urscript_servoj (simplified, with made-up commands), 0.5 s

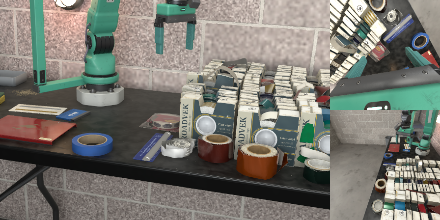R joints 10 15 88 77 -10, 447 -75 273, 0 0 -100, 0 -100 0, 110. Camera 1363 -1030 512, -67 68 -31, 70 71 3
servoj([0.1671, 0.2603, 1.5363, 1.3448, -0.1673])
rq_move(0)

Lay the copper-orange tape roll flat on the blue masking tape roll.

servoj([0.1706, 0.3382, 1.4596, 1.3258, -0.1623])
rq_move(42)
